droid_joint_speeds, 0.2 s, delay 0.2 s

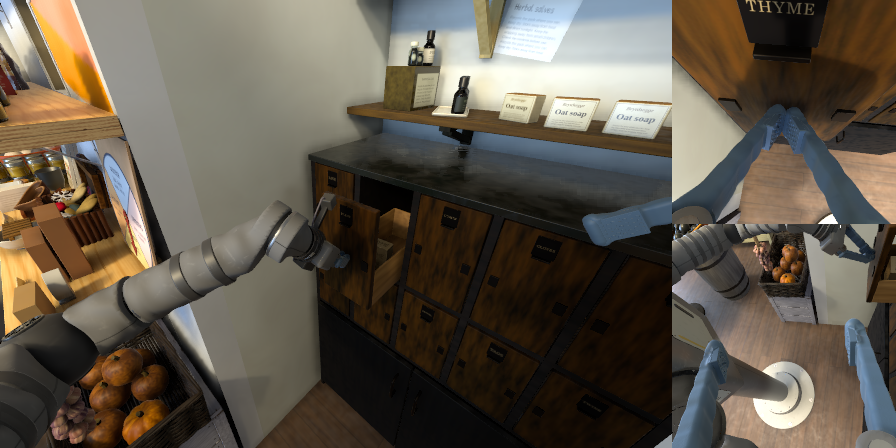R joints 53 70 24 129 -85 126 -23, 246 -274 395, 32 71 -62, 85 -50 -14, 124. L joints 73 18 -68 100 -153 82 0, 622 -95 128, 54 -49 -68, -76 -64 -14, 0. Camera 109 -12 527, 86 -12 -50, -14 -99 0

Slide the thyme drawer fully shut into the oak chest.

[0.01, 0.00, -0.01, 0.00, 0.00, -0.01, 0.00, 0.00, 0.06, -0.45, 0.03, -0.78, 0.13, -0.32, -0.17, 1.00]
